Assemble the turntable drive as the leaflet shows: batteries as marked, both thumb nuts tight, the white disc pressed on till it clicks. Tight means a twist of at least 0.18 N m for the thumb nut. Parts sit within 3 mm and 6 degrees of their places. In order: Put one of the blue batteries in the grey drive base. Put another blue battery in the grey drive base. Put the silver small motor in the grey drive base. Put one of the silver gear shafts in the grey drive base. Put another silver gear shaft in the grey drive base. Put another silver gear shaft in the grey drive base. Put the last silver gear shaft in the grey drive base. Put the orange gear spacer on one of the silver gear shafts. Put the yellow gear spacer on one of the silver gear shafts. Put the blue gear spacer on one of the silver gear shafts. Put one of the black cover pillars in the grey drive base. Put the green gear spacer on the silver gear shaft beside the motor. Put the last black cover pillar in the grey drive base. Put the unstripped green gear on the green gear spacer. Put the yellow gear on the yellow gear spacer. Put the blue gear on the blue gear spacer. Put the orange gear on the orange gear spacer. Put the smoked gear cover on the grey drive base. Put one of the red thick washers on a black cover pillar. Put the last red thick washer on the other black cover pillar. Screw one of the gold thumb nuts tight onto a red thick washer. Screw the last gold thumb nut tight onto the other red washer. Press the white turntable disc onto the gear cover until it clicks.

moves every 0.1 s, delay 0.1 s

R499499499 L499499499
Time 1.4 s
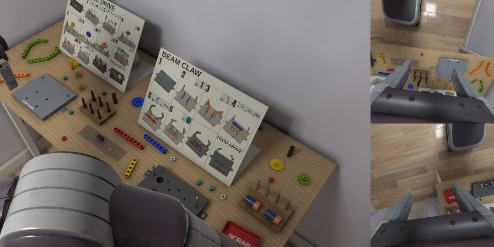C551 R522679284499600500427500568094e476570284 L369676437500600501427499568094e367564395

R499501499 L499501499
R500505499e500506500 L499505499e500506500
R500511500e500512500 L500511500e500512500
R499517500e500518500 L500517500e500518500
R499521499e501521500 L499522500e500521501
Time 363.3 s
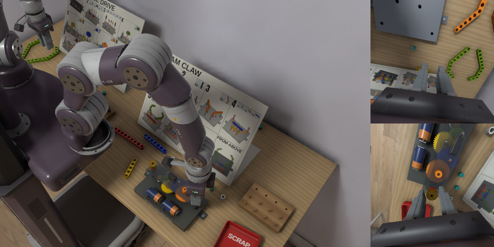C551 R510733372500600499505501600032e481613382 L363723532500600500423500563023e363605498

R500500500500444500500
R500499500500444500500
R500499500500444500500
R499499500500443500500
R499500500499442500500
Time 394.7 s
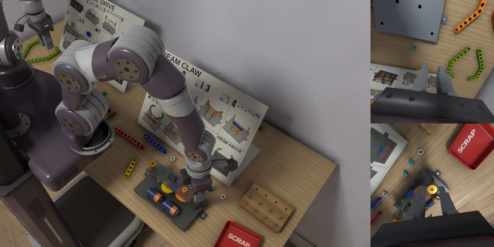C551 R510727372500600500530500405033e478609384 L363723532500600500423500563023e363605498

R499499500500454500500
R500499500500446500500
R500500500500444500500
R499500500500443501500
R499500500500443501500
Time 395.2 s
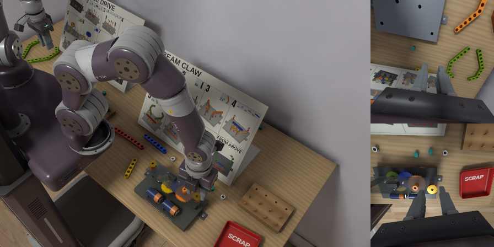C551 R510727372500600500593500463033e478609384 L363723532500600500423500563023e363605498

R500499500500443500500
R500499500500443500500
R499499499500444500500
R499500499500443501500
R500499500500443501500
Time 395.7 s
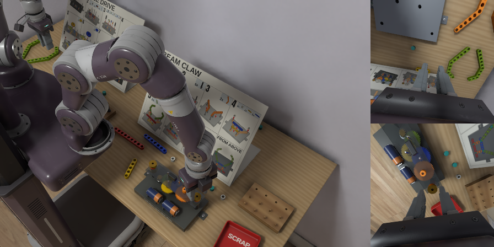C551 R510727372500600500579500561033e478609384 L363723532500600500423500563023e363605498

R500499500500442500500
R499499500500442500500
R499500500500443500500
R500500500500443500500
R500499500500443500500
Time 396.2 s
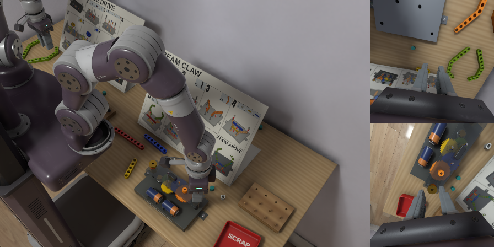C551 R510727372500600500487500599033e478609383 L363723532500600500423500563023e363605498

R500499500499449500500
R499499500499460500500
R499500500500474500500
R500499499500488500500
R500499499
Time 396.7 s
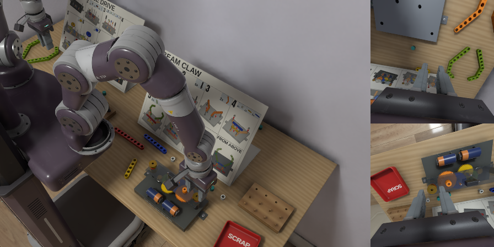C551 R510727372500600500424500566033e478609384 L363723532500600500423500563023e363605498

hold
hold
B500504500
B500515500
B499531500
R496497503 B499545500
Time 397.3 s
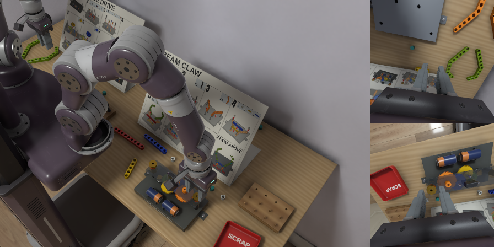C551 R509728373500600500424500565033e476609385 L362722533500600501423499563023e361605499

B499553501
B499557501
B499553500
B499543500
B499528500
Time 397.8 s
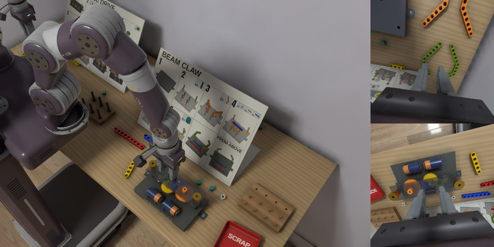C551 R486727390500600499424501565033e455609402 L340723550500600500422500563023e340605516

B500513500
hold
hold
hold
hold
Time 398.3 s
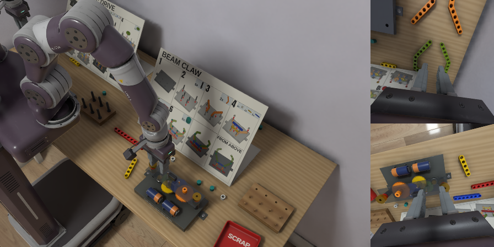C551 R482728394500600499424500565033e450609406 L335723554500600500423500563023e334605520

hold
hold
hold
R494500505
R488499511
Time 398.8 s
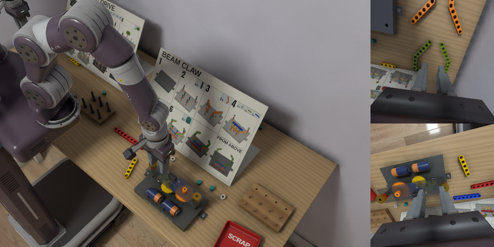C551 R481727395500600499424500565033e449609406 L335723554500600500422500563023e334605520

R486498513
R488499512
R493500507
hold
hold
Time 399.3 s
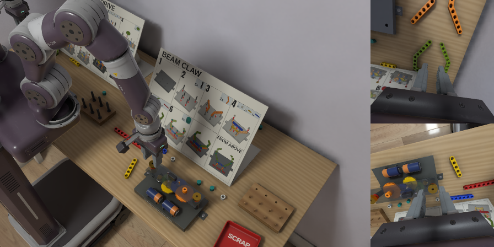C551 R476727400500600499424501565033e447607409 L335723554500600500423500563023e334605520

hold
hold
hold
R499507500501501500500
R499515500
R499517499
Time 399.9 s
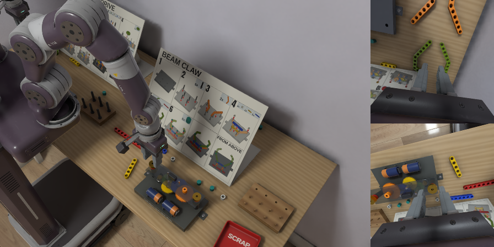C551 R476728400500600500424500565033e448608409 L335723554500600500423500563023e334605520

R500514499
R499508500
hold
hold
R499499500500500500467
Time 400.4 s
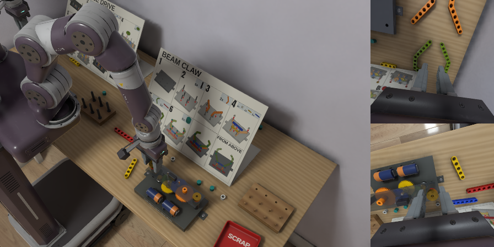C551 R476734400500600500424500566033e452612407 L335723554500600500422500563023e334605520

hold
hold
hold
R500499500500502500500
R500499500500513500500
R500499500500527500500
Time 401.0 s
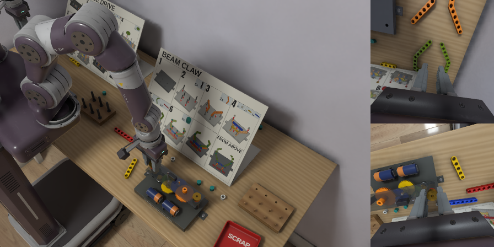C551 R476734400500600500425500566024e452612407 L335723554500600500423500563023e334605520

R500499500500542500500
R500499500500552500500
R499499500500556500500
R499500500500557500500
R499500500501557500500
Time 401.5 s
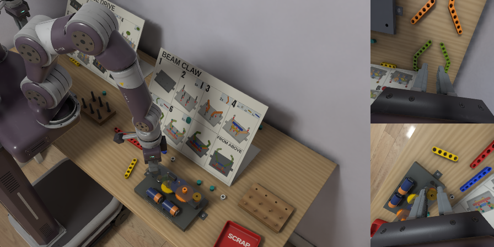C551 R476734400500600500491500600025e452612407 L335723554500600500423500563023e334605520

R500499500500556499500
R500499500500548499500
R500499500500537500500
R500499500501521500500
hold
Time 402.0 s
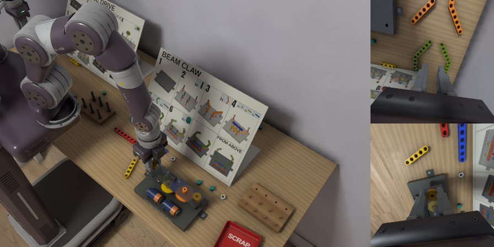C551 R476734400500600500571500570025e452612407 L335723554500600500423500563023e334605520

hold
hold
R499500500500500500514
R499500500500500500510
hold
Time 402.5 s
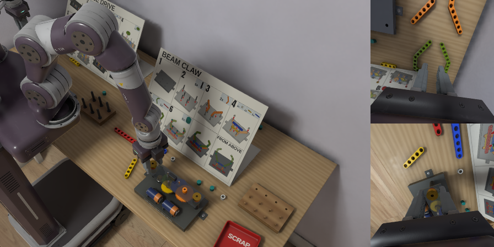C551 R476734400500600500576500565039e452612407 L335723554500600500423500563023e334605520

R500499500
R500493500
R499482501
R497473507500496500500
R494470516500491500500
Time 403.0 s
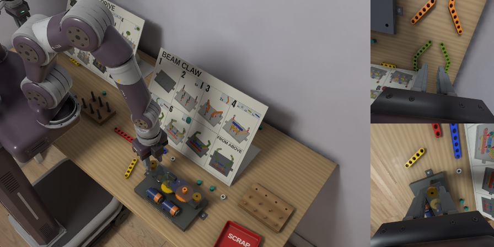C551 R476730400500600500576500565034e449610408 L335723554500600500422500563023e334605520

R491477525500486500500
R490491531500483500500
R489501534500482501500
R488504534500482501500
R489504534501481500500
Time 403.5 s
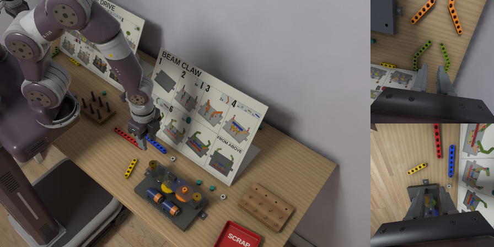C551 R471723414500600499555501583034e441603417 L335723554500600500423500563023e334605520

R489504534501481500500
R488505534501481500500
R488505534501481501500
R489504535501481501500
R489504535501482500500
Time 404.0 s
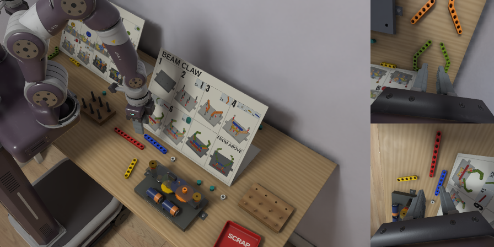C551 R465725432500600499524501597034e440603427 L335723554500600500423500563023e334605520

R488504533502482500500
R488505532502482500500
R490504528501484500500
R493503522501488501500
R495501514501493501500
